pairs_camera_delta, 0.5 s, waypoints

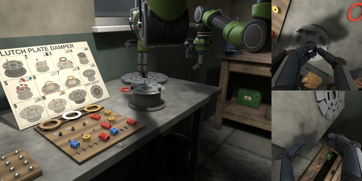R 287 -148 1049, -15 56 81, -21 -82 53, 60, tips 0 -39 145, 12 38 146, -12 38 146. L 37 -85 920, -1 97 25, 23 -24 94, 0, tips 0 8 145, 12 -11 147, -12 -7 146. Base. Camera 347, -1 -95 -32

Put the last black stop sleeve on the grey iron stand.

R: position x=-1 y=+0 z=-1 rotation rx=+0.0 ry=-0.4 rz=-0.3 grip=+1 thumb thumb_x=+0 thumb_y=+0 thumb_z=+0 index index_x=+0 index_y=+0 index_z=+1 middle middle_x=+0 middle_y=+0 middle_z=+1 | L: position x=+29 y=-6 z=+39 rotation rx=+0.3 ry=+3.6 rz=+1.3 grip=-1 thumb thumb_x=+0 thumb_y=-2 thumb_z=-1 index index_x=+0 index_y=+5 index_z=-2 middle middle_x=+0 middle_y=+0 middle_z=+1 | base forward=-1 left=-1 turn_left=+0.0
